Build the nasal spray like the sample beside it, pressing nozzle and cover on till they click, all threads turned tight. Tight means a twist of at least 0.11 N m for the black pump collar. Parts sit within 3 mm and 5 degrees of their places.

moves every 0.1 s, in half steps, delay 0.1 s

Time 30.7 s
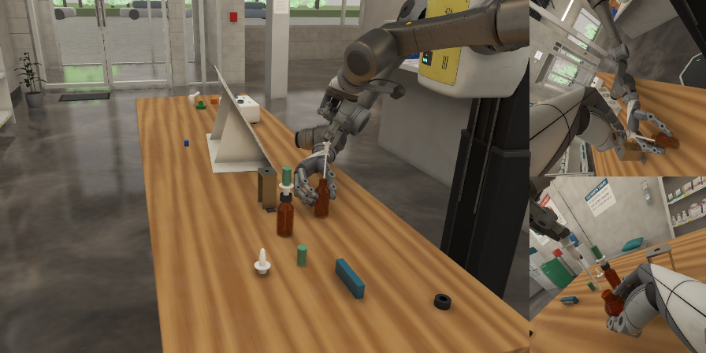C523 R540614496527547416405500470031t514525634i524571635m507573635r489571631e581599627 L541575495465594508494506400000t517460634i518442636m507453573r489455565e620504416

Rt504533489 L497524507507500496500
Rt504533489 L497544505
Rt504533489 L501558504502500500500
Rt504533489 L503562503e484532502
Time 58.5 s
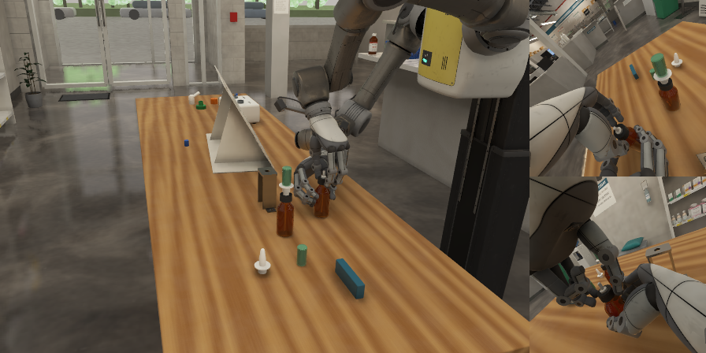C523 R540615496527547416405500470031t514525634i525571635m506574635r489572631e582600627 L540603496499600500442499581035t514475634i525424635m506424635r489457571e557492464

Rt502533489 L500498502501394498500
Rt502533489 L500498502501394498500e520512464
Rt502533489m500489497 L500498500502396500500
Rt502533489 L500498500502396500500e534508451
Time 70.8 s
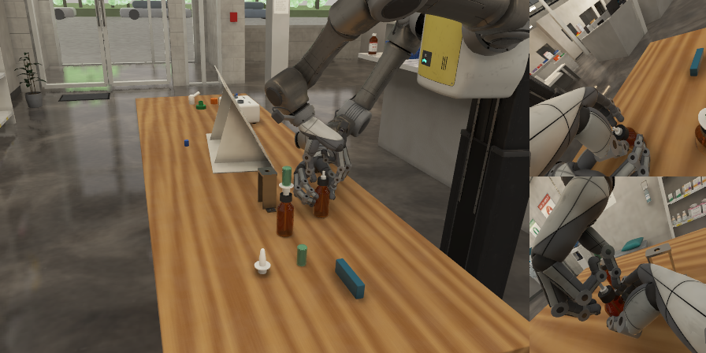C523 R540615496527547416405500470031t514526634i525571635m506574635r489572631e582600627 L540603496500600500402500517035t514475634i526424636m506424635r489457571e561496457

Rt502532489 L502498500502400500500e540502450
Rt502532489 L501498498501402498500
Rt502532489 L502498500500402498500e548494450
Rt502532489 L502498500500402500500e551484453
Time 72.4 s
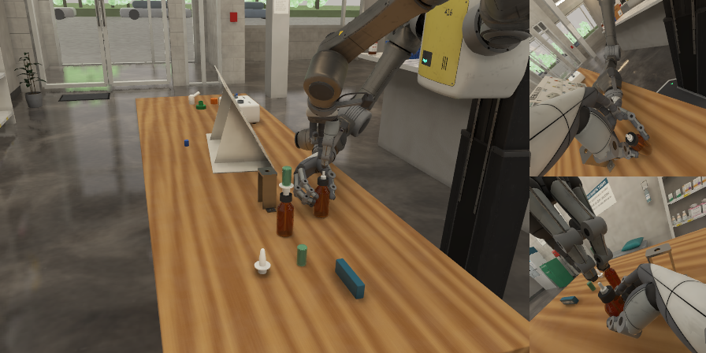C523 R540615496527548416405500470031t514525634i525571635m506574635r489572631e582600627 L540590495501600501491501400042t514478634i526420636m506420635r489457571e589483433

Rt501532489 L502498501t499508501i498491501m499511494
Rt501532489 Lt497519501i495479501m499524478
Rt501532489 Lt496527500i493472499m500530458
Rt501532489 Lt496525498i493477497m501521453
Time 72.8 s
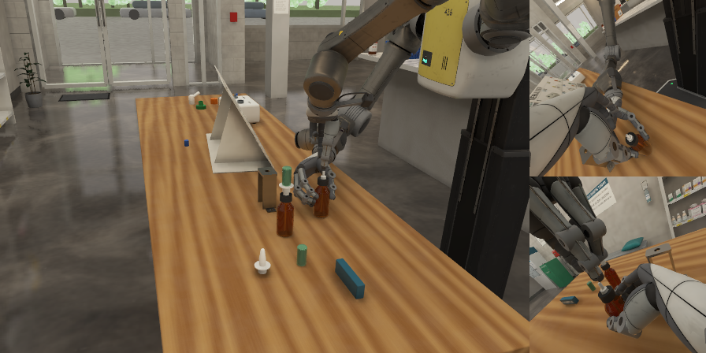C523 R540615496527548416405500470031t514525634i525571635m506574635r489572631e582600627 L540590495501600501491501400052t512490635i523405637m505438621r489457571e589483433

Rt501532489 Li495488497m501508469
Rt501532489
Rt501532489 Lm500500496
Rt501532489
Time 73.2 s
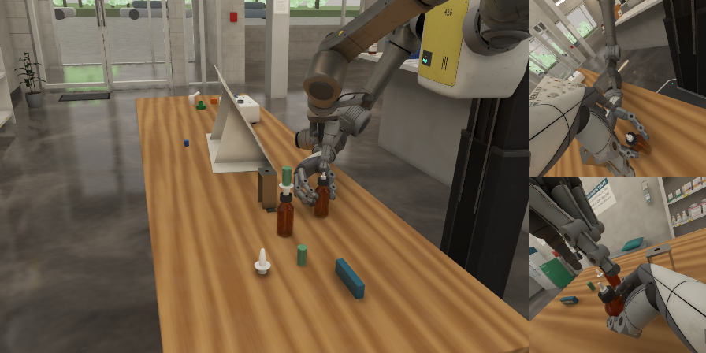C523 R540615496527548416405500470031t514525634i525571635m506574635r489572631e582600627 L540590495501600501491501400074t509510633i517388634m506452581r489457571e589483433

Rt501532489
Rt501532489m500489496
Rt501532489
Rt501532489
Rt501532490
Rt501532490
Rt501532490m500489497
Rt501532490
Rt501532489
Rt501532489
Rt501532489
Rt501532489 L508500490499496502500t501495501i500508501
Rt501532489 L518502465497488505500t502491501i500511501
Rt501532489 L520506438498482509500t502489501i500513501
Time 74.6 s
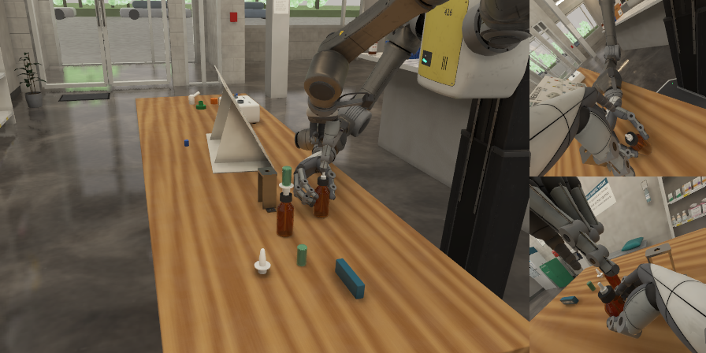C523 R539615496527547416405500470031t514525634i525571635m507574635r489572631e582600627 L541590494500600500492500400072t509509633i516390634m506453580r489457571e590483432

Rt501532489 L509510416499476513500t502489500i500511500e566504464
Rt501532489 L492514405497472515500t502490500i500511500e559508470
Rt501532489 L478516405497472515500t502490500i500511500e546514477
Rt501532489 L466518407497472515500t502490500i500511500e535520482
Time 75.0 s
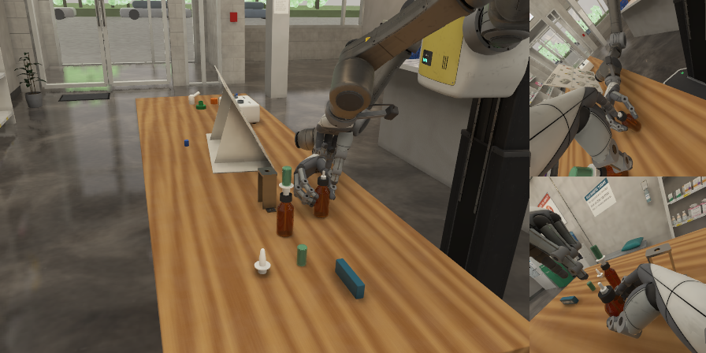C523 R540615496527548416405500470031t514525634i525571635m507574635r489572631e582599627 L542592477492600499510499400050t511495634i517406635m506453580r489457571e604484425

Rt501532489 L458518409495470515500t502490500i500511500e520520487
Rt501532489 L455518412495470515500t502490500i500511500e508520492
Rt501532489 L450518417497472515500t502491500i500511500
Rt501532489 L444520421497472515500t501492500i499505500
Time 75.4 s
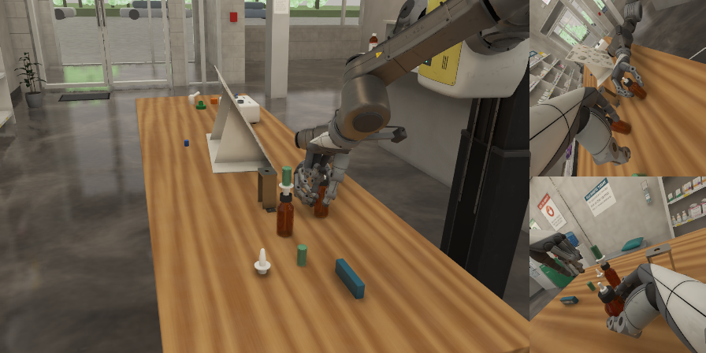C523 R540615496527548416405500470031t514525634i525571635m507574635r489572631e582599627 L533597456482598494531500405031t513483634i517419635m506453580r489457571e610488422

Rt501532489 L439522424495470515500t501493500i499505500e490542494
Rt501532489 L431524434495470515500i500501500e485550495
Rt501532489 L426524446497472515500t500498499i501507499m500500499e468546503
Rt501532489 L428522464497474515500t500501500i500501500m501500500e457536510
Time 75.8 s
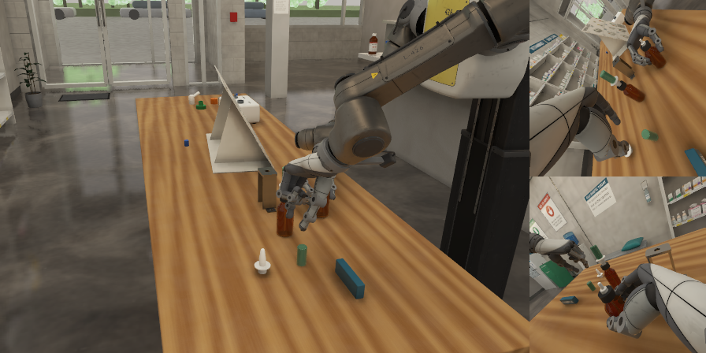C523 R540615496527548416405500470031t514525634i525571635m507574635r489572631e582600627 L519602439474596487551502414019t514475634i516426636m506453580r489457571e608497420

Rt501532489 L438518488497480513500t500498500i499502500m500500501
Rt501532489 L457512502498488509500t500497500i499499500m500500501
Rt501532489 L481504507t501496500
Rt501532489 L495498505t500493499i501508498m500500499r500500499
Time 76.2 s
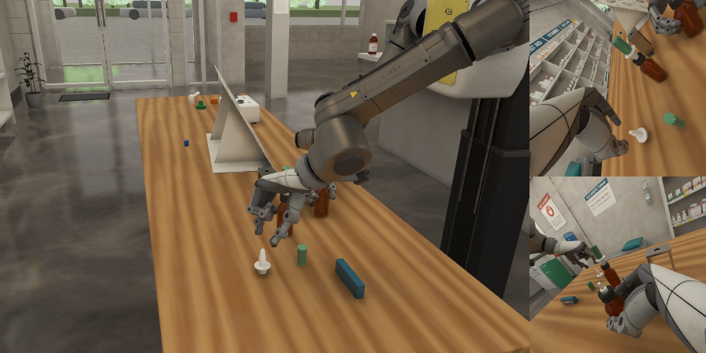C523 R539615496527548416405500470031t514525634i525571635m507574635r489572631e582599627 L505606433469593482563506423016t515473634i516428635m507453580r489457571e601502423

Rt501532489m499489496 Lt500501500i500501500m499500500r500500501
Rt501532489 Lt500499500i500501500m499500500
Rt501532490 L501498504t500501501i500496501m500500501r500500501
Rt501532490
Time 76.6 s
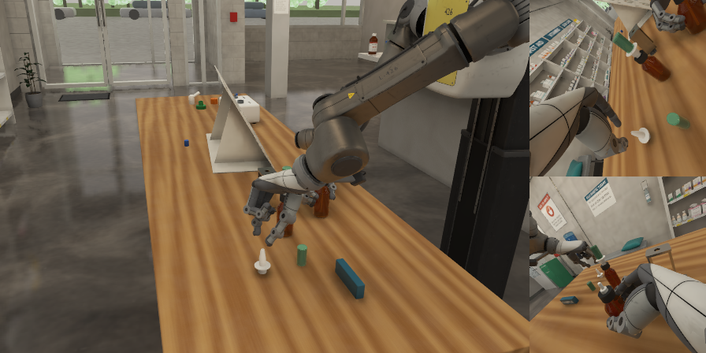C523 R540615496527548416405500470031t514525634i525571635m507574635r489572631e582599627 L505606433468593482563506423011t515470634i517431635m506453580r489457571e600502423

Rt501532490 L501498504
Rt501532490 Li499499500
Rt501532490i499484495
Rt501532490
Rt501532490
Rt501532490 L501500504
Rt501532490 L503516503
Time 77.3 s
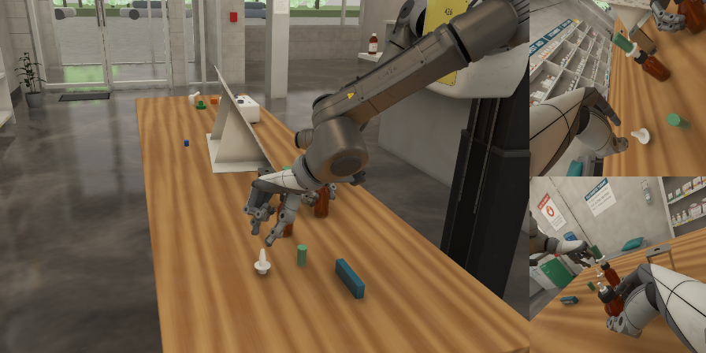C523 R540615496527548416405500470031t514525634i526571635m507574635r489572631e582599627 L505607434468593482563506423013t515470634i516428635m507453581r489457572e600502423

Rt501532490i497484495 L503536503498500500500
Rt501532490 L502546501
Rt501532490 L502544501
Rt501532490 L503534503
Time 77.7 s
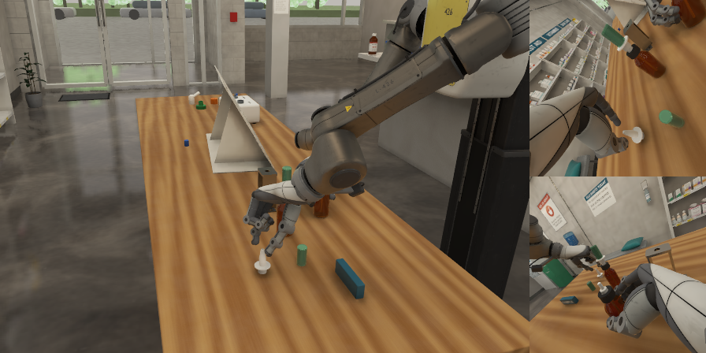C523 R540615496527548416405500470031t514525634i525571635m507574635r489572631e582599627 L505613434468593481563506423013t515470634i516428635m507453581r489457572e599508423

Rt501532490 L503522503
Rt501532490 L500510502
Rt501532490
Rt501532490
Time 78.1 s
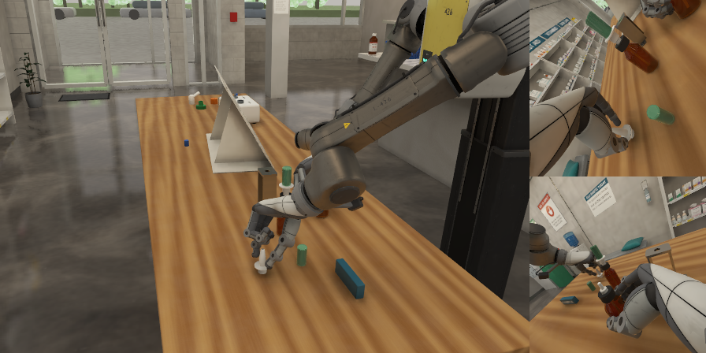C523 R540615496527548416405500470031t514525634i525571635m507574635r489572631e582599627 L505619434468593481563506423013t515470634i516428635m507453581r489457572e598513423

Rt501532490 Lt500498500i500501500
Rt501532490 Lt501494500i500504500
Rt501532490
Rt501532490 Lt501495500i500504500
Rt501532490 Lt501495500i501504500
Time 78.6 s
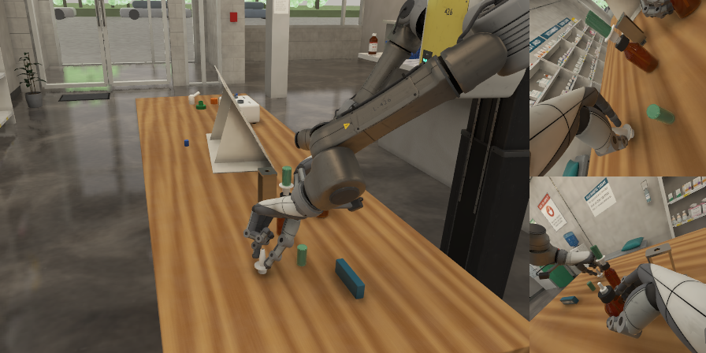C523 R540615496527548416405500470031t514525634i525571635m507574635r489572631e582599627 L505619434468593481563506423007t516466635i516431635m507453581r489457572e598513423

Rt501532490 Lt501495500i501504500
Rt501532490 Lt501495500i501504500
Rt501532490 Lt500499499i500501499
Rt501532490 Lt500494498i500507498m500500498r500500498
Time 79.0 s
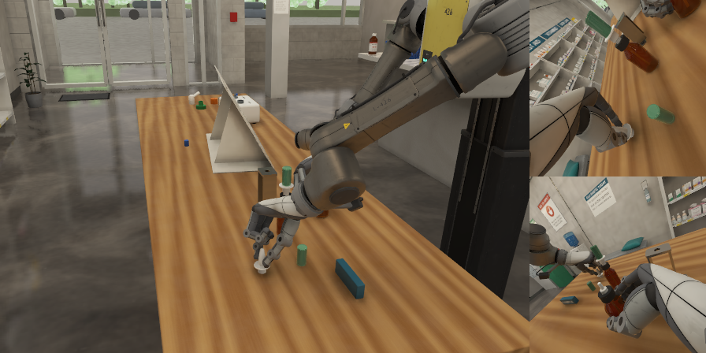C523 R540615496527548416405500470031t514525634i525571635m507574635r489572631e582599627 L505619434468593481563506423001t517461635i517434636m507453581r489457572e598513423

Rt501532490r499496499 Lt501488496i501512496m500500496r500500497
Rt501532490 Lt501486495i502513496r500500497
Rt501532490 Lt501486495m500500496r500500497
Rt501532490r500496499 L503496503t501486495i502513496m500500497r500500497
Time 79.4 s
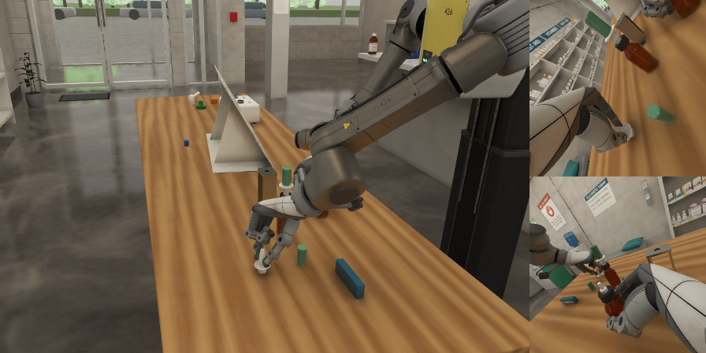C523 R540615496527547416405500470031t514525634i525571635m507574635r489572631e582599627 L505619434468593481563506423000t517461634i517436635m507453577r489457569e598513423

Rt501532490 L505484503t501486496m500500497r500500497
Rt501532490 L509468502500502500500t501487496m500500497r500500497
Rt501532490 L530448503500510500500t501487495m500500497r500499497e530466489
Rt501532490 L553432508500520500500t501487495m500500497r500499497e553462479
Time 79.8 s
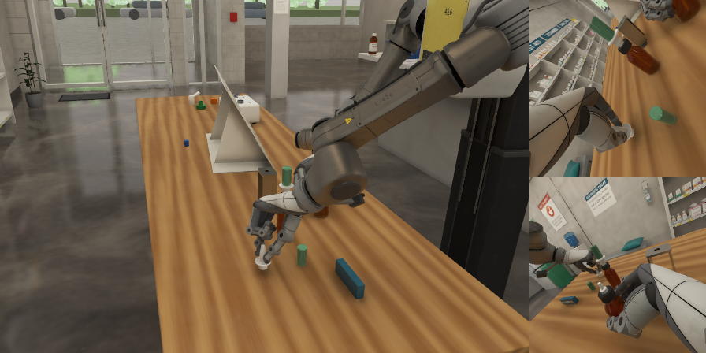C523 R539615496527547416405500470031t514525634i525571635m507574635r489572631e582599627 L505616434468593481563506422000t517460634i517436635m507453574r489457565e600510423

Rt501532490 L566426526500524500500t501487495m500500497r500499497
Rt501533490 L572430543500526500500t501487496m500500497
Rt501532490 L569438560502528500500t501487496m500500497r500499498
Rt501532490 L566446571501528498500t500487496m500499498
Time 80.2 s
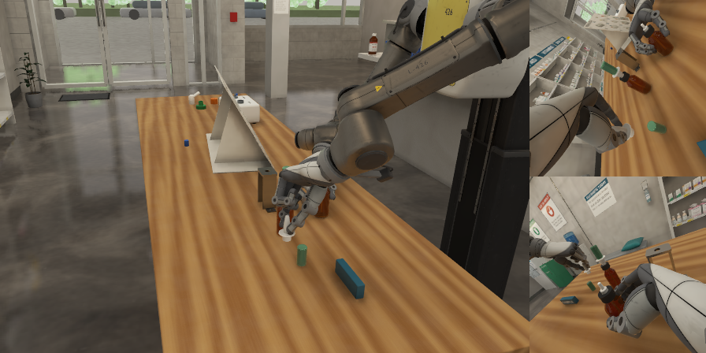C523 R540615496527548416405500470031t514525634i525571635m507574635r489572631e582599627 L516603437465592485551506414000t517460634i517436635m507453571r489456562e613500418

Rt501532489 L564454580500528498500t500487495m500499498r500498499e534468498
Rt501532489 L559458587500528500500t500487495e527472500
Rt501532489 L554464592502528500500t500487495e519476502
Rt501532490 L551468595501528498500t500487496i502514495
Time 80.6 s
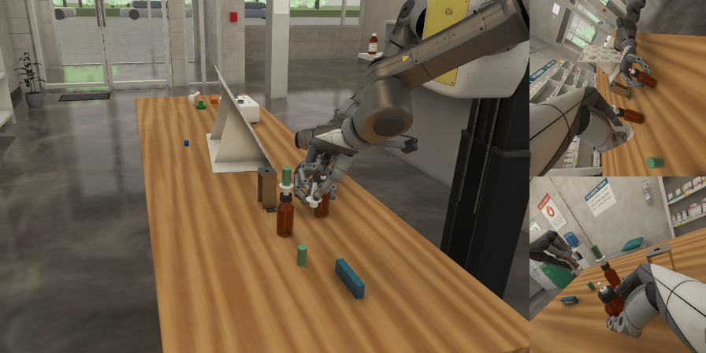C523 R540615496527547416405500470031t514525634i525571635m507574635r489572631e582599627 L532592455462592494530506405000t517460634i517436635m507451568r489454560e623492418

Rt501532490 L546474600501526498500t500487496
Rt501532489 L539480604500526500500t500487496
Rt501532489 L527490607500528500500t500487495
Rt501532489 L513498606502528500500t500486495e435502513
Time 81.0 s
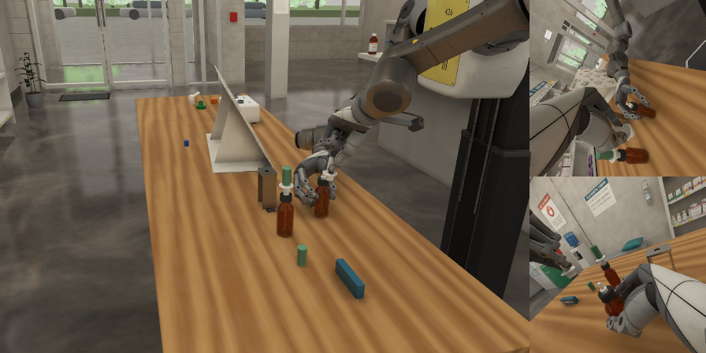C523 R540615496527547416405500470031t514525634i525571635m507574635r489572631e582600627 L542586476462593501511506401000t517460634i517436635m507451568r489453560e624489418

Rt501532489 L495506585502522500500t500487495
Rt501532489 L483510559500516500500t500487496
Rt501532489 L487508532t500487496
Rt501532489 L497502513502502500500t500487496
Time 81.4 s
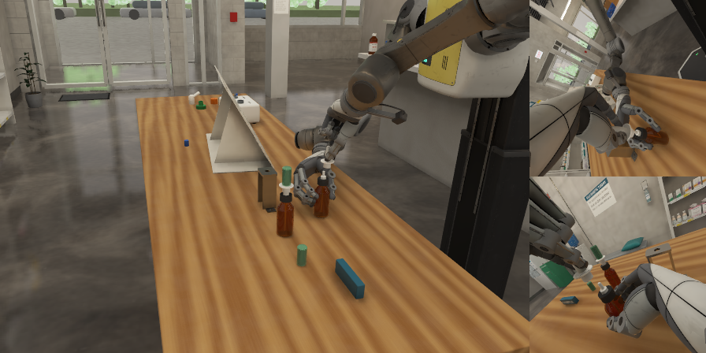C523 R540615496527547416405500470031t514525634i525571635m507574635r489572631e582599627 L541587494463593507494506400000t517460634i517436635m507451568r489453560e610489421

Rt501532490 Lt500486495
Rt501532490 Lt500486495
Rt501532489 L502500501t500487495
Rt501532489 L500510502502500500500t500487496
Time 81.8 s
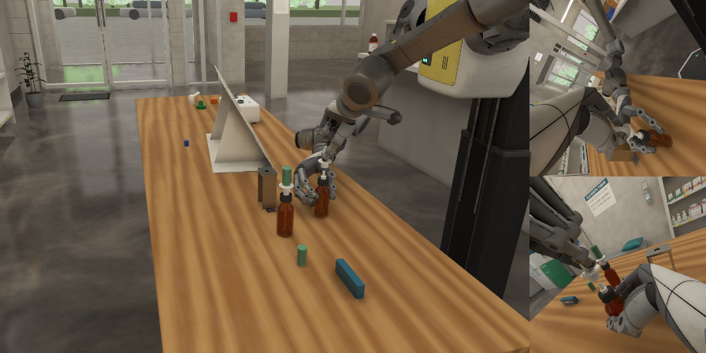C523 R540615496527548416405500470031t514525634i525571635m507574635r489572631e582599627 L541588496464593509493507400000t517460634i517436635m507451568r489453560e609490422

Rt501532489r501496499 L500520500t500487496
Rt501532489 L500524500502500500500t500487496
Rt501532490 L502522500t500487496
Rt501532490 L504522501t500487496
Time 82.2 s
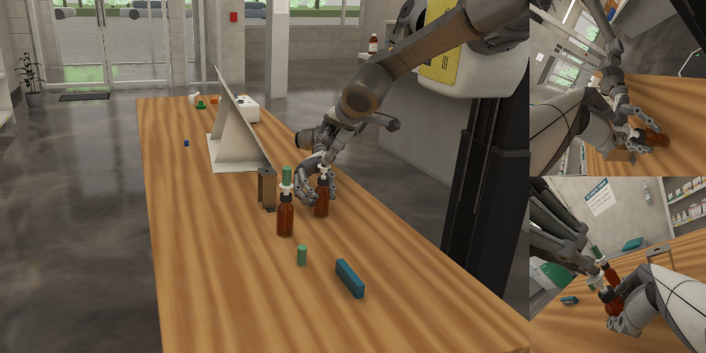C523 R540615496527548416405500470031t514525634i525571635m507574635r489572631e582599627 L540591496464593510493508401000t517460634i517436635m507451568r489453560e608493421

Rt501532489i498483494 L502522501t500487496
Rt501532489 L500524502t500486496
Rt501532489 L502528501t501485495i502512496
Rt501532489 L502528500t502485495
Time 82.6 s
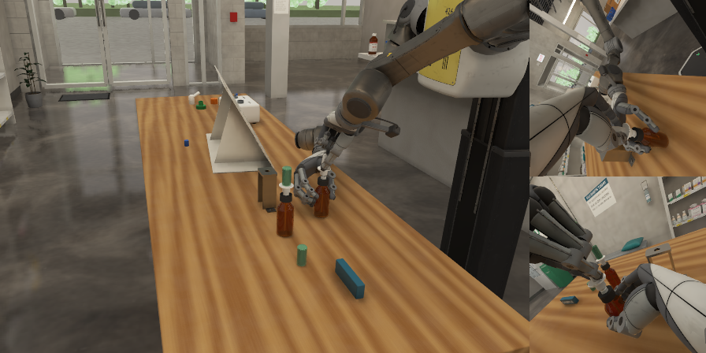C523 R540615496527547416405500470031t514526634i525571635m507574635r489572631e582599627 L540593496463592510493508401001t517462634i517437635m507451568r489453560e607494421

Rt501532490 Lt502484495
Rt501532490 L502522500t502485495
Rt501532490 Lt501485495
Rt501532489 Lt502485495
Rt501532489 Lt502485495
Rt501532490 L502520500t502485495e485504506
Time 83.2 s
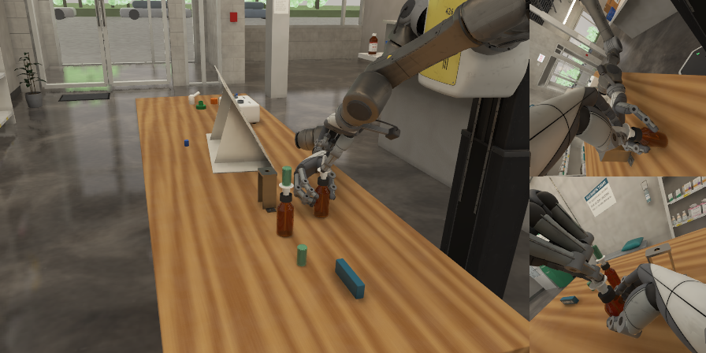C523 R540615496527547416405500470031t514526634i525571635m507574635r489572631e582599627 L540594496463592510493508401001t517462634i517437634m507451568r489453560e607495421

Rt501532490 L502508500t502485495
Rt501532490 L502494500t501488496i501510497
Rt501532490 L502490501t500495499i500504499
Rt501532489m500489497 Lt500501500i500501500
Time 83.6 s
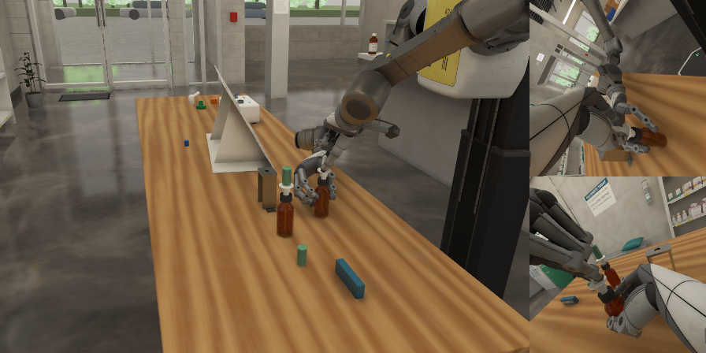C523 R540615496527547416405500470031t514525634i525571635m507573635r489572631e582600627 L540594495464593510493508401001t517461634i517436635m507451568r489453560e607494422

Rt501533489 Li500500499
Rt501532489 Lt500501500i500500499
Rt501532490 L500496502t500501500i500499500
Rt501532490 Lt500502500i500499500
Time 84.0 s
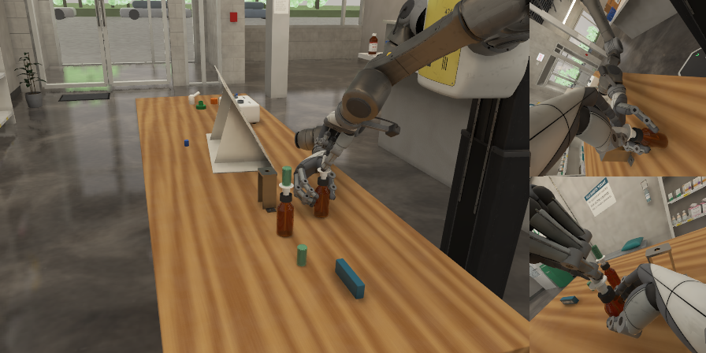C523 R540615496527548416405500470031t514525634i525571635m507574635r489572631e582600627 L541593495464593510493508401004t516463635i517435635m507451568r489453560e607494422

Rt501532490 Li500499500
Rt501532489
Rt501532489
Rt501532489 L503496503t500501500
Rt501532490 L503474503t499505500i500495500m500500502r500501503
Rt501532490 L502448500t499506500m500503505r500502506
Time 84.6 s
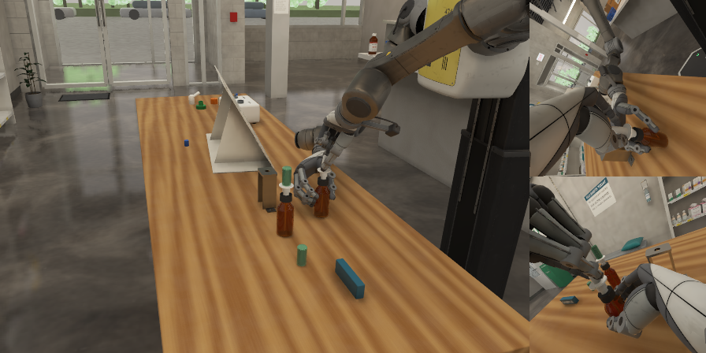C523 R540615496527548416405500470031t514525634i525571635m507574635r489572631e582600627 L540593495464593510493508401006t516465635i517433635m507452567r489453560e607493422

Rt501532490 L499442488500496500500m500500506r500503507
Rt501532489 L492450473500492500500t500501500m500500507r500502507
Rt501532489 L483480446500486498500t499503500i499496501m500500504r500501505e527492494
Rt501532489 L477510421500478498500t499504500m500500502e523504493
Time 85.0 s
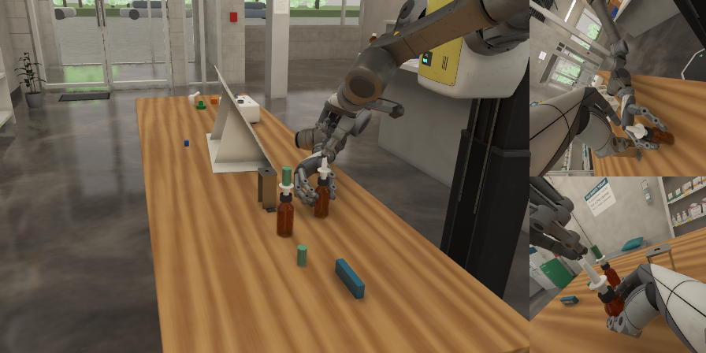C523 R540615496527548416405500470031t514525634i525571635m507574635r489572631e582600627 L540582492464593509496508400014t515471635i517428635m507452574r489457568e614490420

Rt501532489 L475526411500474498500m499500502e517510494
Rt501532489 L475530409498474499500i500499500m499500502r500500501e511510495
Rt502532490 L474532414498474500500m500500502
Rt502532490 L474534414498474500500m500500502
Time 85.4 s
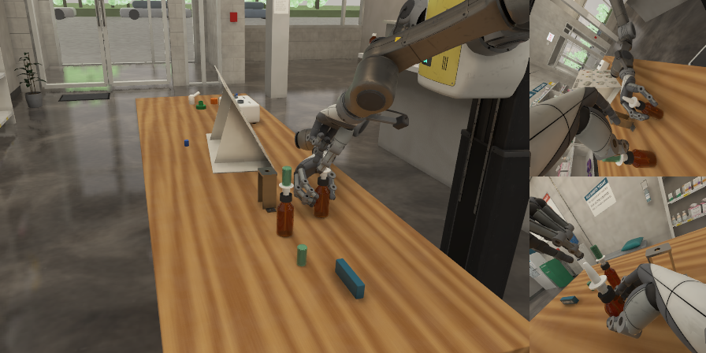C523 R540615496527548416405500470031t514525634i525571635m507574635r489572631e582600627 L534586473464593502514508401019t514474635i516425636m507453577r489457571e619491419

Rt502532489 L476538413498474499500m500500502
Rt502532489 L476542417498474499500m500500502
Rt502532489 L478550423498474500500m500500502
Rt502532489 L480556431498474500500e480528501
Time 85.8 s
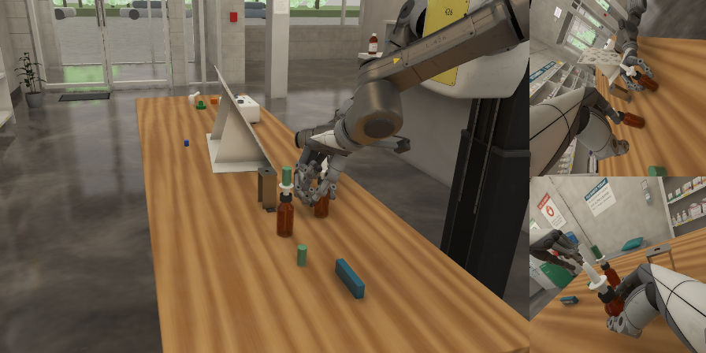C523 R540615496527548416405500470031t514525634i525571635m507574635r489572631e582600627 L528595454465594495533507406019t514474635i516424636m507453579r489457571e619496418

Rt502532489 L487552452498478500500
Rt502532489 L492544473498486500500
Rt502532490 L497526488
Rt502532490 L500506498498498500500
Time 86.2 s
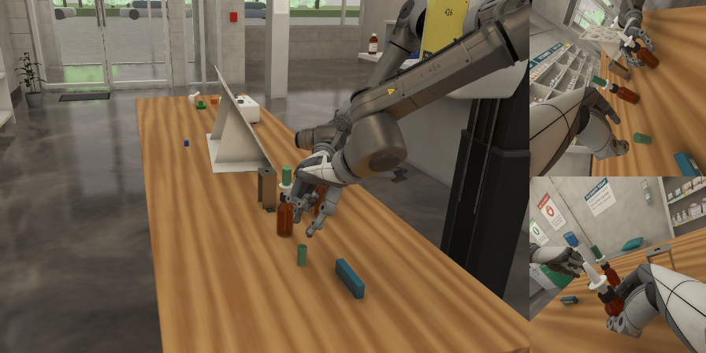C523 R540615496527548416405500470031t514525634i525571635m507574635r489572631e582600627 L525607442467594489547507412019t514474635i516424636m507453580r489457571e615502418

Rt502532489
Rt502532489
Rt502532489 L503502503
Rt502532489 L503518503
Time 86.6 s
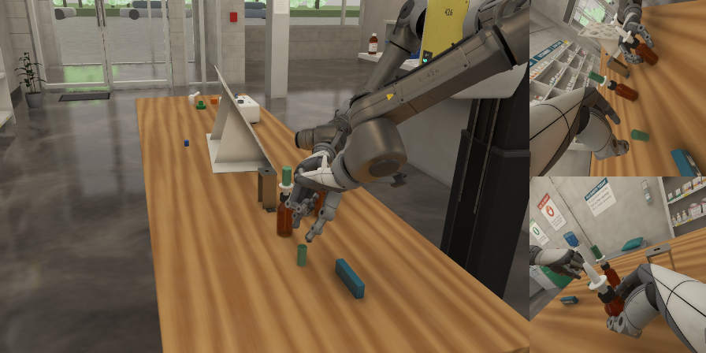C523 R540615496527548416405500470031t514525634i525571635m507574635r489572631e582600627 L524608441467594488548506412019t514474635i516424636m507453580r489457571e615502418

Rt502532489 L501536504500498500500
Rt502532489m499489496 L501540504
Rt502532489 L501534504
Rt502532490 L502526501
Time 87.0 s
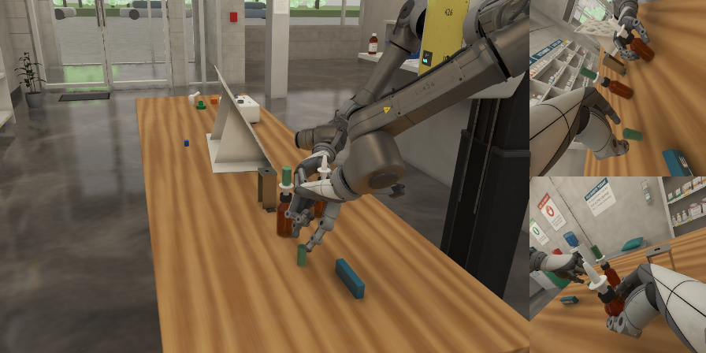C523 R540615496527548416405500470031t514525634i525571635m507574635r489572631e582600627 L524614442467594488549506413019t514474635i516424636m507453580r489457571e613507418

Rt502532490 L503518503
Rt502532490 L501510504
Rt502532490 L500502502
Rt502532490
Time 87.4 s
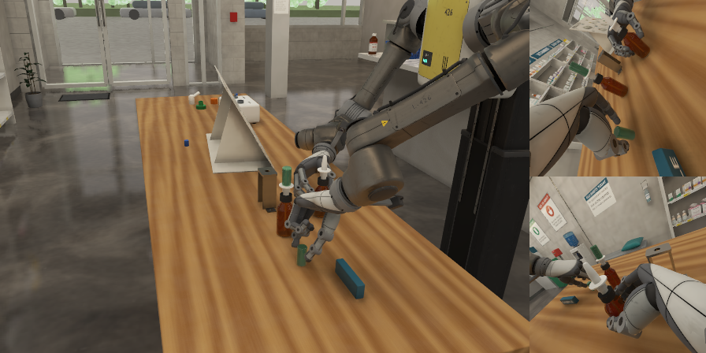C523 R540615496527548416405500470031t514525634i525571635m507574635r489572631e582600627 L525619442467594488549506413019t514474635i516424636m507453580r489457571e612511418

Rt502533490 Lt501497500i500502500
Rt502533490 Lt501493500i500506500
Rt502533490
Rt502533489 Lt501494500i500506500
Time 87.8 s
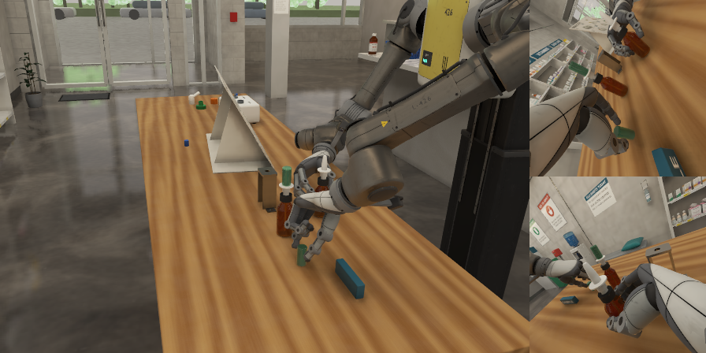C523 R540615496527547416405500470031t514525634i525571635m507574635r489572631e582600627 L525619442467594488549506413014t515470635i516427636m507453580r489457571e612511418

Rt503533489 Lt501495500i500506500
Rt503533489 Lt501495500i500506500
Rt503533489 Lt501495500i501506500
Rt503533489 Lt501495498i501505498m500500499
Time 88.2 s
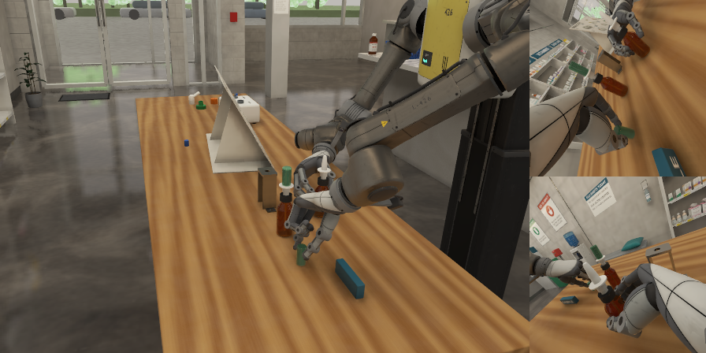C523 R540615496527548416405500470031t514525634i525571635m507574635r489572631e582600627 L525619442467594488549506413007t516466635i516432636m507453580r489457571e612511418

Rt503533489 Lt501490497i502510497m500500497r500500497
Rt503533489 Lt501486495i502513495m500500496
Rt503533489 Lt501486496r500500497
Rt503533489 Lt501486496i501513496m500500497r500500497
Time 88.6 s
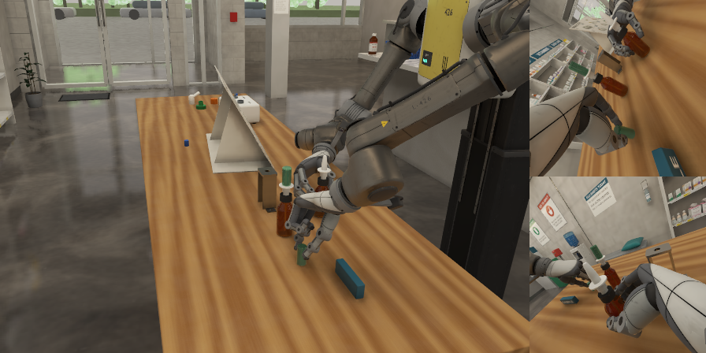C523 R540615496527548416405500470031t514525634i525571635m507574635r489572631e582600627 L525619442467594488549506413005t516465634i517434636m507453577r489457569e612511418

Rt503533489 L500496502t501486496m500500497r500500497
Rt503533489 L501484504500502500500t501486496i502513496m500500497r500500497
Rt503533489 L504466507t501486496m500500497r500500497
Rt503533489m499489497 L509446522500508500500t501486496m500500497r500499497
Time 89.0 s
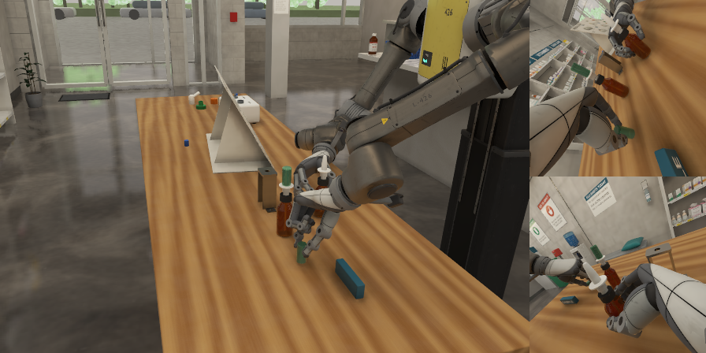C523 R540615496527548416405500470031t514525634i525571635m507574635r489572631e582600627 L525617442467594489548506412005t516465634i517434636m507453574r489457565e613510418

Rt503533489 L512430542500518502500t501486496m500500497r500499497
Rt503533489 L518424557500522500500t501486496m500500497e515456501
Rt503533489 L520422567500522500500t502486496m500500497r500499498e509450504
Rt503533489 L522426575500524500500t502486496m500499497
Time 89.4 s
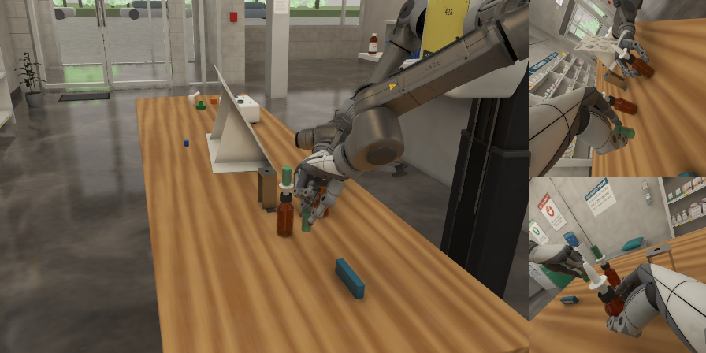C523 R540615496527548416405500470031t514525634i525571635m506574635r489572631e582600627 L528602451465593493537506407005t516465634i517434636m507453570r489456562e616501417

Rt503533489 L525430578500524498500t502486496r500499499
Rt503533489 L525432578500524498500t502486496r499498499
Rt503533489 L525434582502524500500t502486496
Rt503533489 L526438584502524500500t502486496
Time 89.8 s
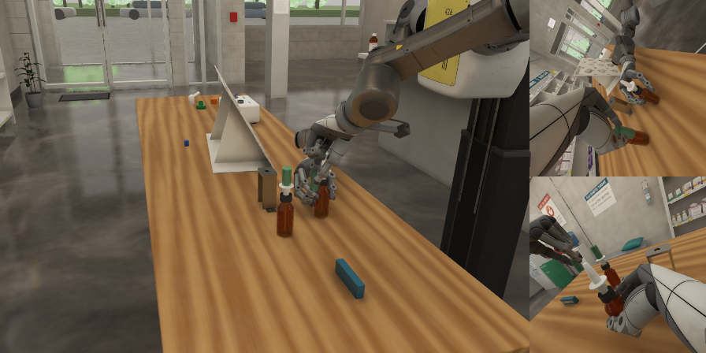C523 R540615496527547416405500470031t514525634i525571635m506574635r489572631e582599627 L533587468464593499519506402006t516465634i517434636m507452568r489454560e620492418

Rt503533489 L526444586500524500500e488478509
Rt503533489 L525452591500524500500
Rt503533489 L528464592502524500500
Rt503533489 L523492573502520500500
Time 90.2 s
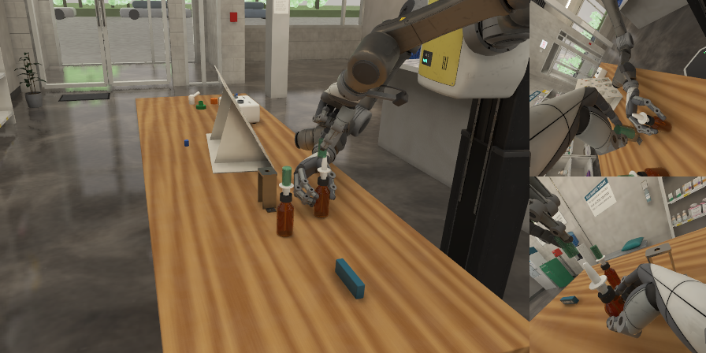C523 R540615496527547416405500470031t514525634i525571635m506574635r489572631e582600627 L538576487465593505502506400006t516465634i517434636m507452568r488453560e619487420

Rt503533489 L515516548502514500500
Rt503533489 L508518527502508500500
Rt503533489
Rt503533489
